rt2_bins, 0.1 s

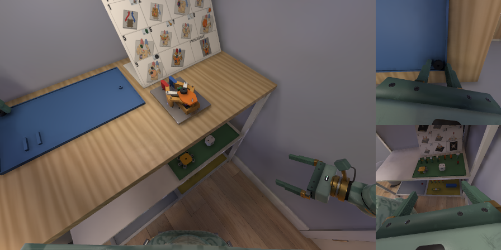R 381 -344 697, 55 65 -52, 77 -64 2, 110. L 509 630 846, 0 0 -100, -39 92 0, 34. Base. Camera 194 1 1235, 57 1 -82, 2 -100 0

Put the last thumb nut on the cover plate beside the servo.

0 128 128 128 128 128 128 0 128 128 128 128 128 128 255 128 128 128
